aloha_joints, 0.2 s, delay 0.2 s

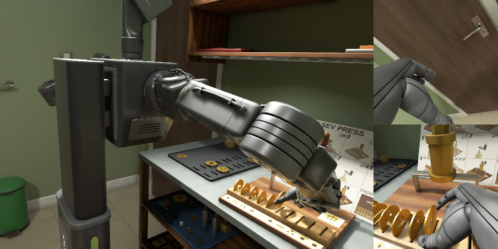R joints 104 99 -139 105 154 -30 -39, 376 -360 919, -5 71 -71, 100 6 0, 33, tips 13 8 104, 13 69 105, 6 38 52, -9 36 47, -18 35 43. L joints 116 130 -86 117 76 -63 10, 293 608 1158, 31 14 -94, -85 -40 -34, 81, tips 13 10 103, 18 -89 104, 3 -90 105, -11 -90 102, -24 -88 86. Torso joints 767. Base. Camera -286 -712 1304, 60 76 -24, 80 -60 6
[2.031, 2.276, -1.501, 2.050, 1.323, -1.101, 0.175, 1.00, 0.013, 0.010, 0.103, 0.018, -0.089, 0.104, 0.003, -0.090, 0.105, -0.011, -0.090, 0.102, -0.024, -0.088, 0.086, 1.809, 1.732, -2.418, 1.835, 2.694, -0.525, -0.675, 0.41, 0.013, 0.008, 0.104, 0.013, 0.069, 0.105, 0.006, 0.038, 0.052, -0.009, 0.036, 0.047, -0.018, 0.035, 0.043, 0.767, 0.000, 0.000, 0.000]

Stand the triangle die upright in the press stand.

[2.031, 2.276, -1.501, 2.050, 1.324, -1.101, 0.175, 1.00, 0.013, 0.010, 0.103, 0.018, -0.089, 0.104, 0.003, -0.090, 0.105, -0.011, -0.090, 0.102, -0.024, -0.088, 0.086, 1.835, 1.699, -2.494, 1.816, 2.766, -0.489, -0.763, 0.22, 0.014, 0.020, 0.103, 0.014, 0.057, 0.104, 0.006, 0.038, 0.053, -0.009, 0.036, 0.047, -0.018, 0.035, 0.043, 0.767, 0.000, 0.000, 0.000]
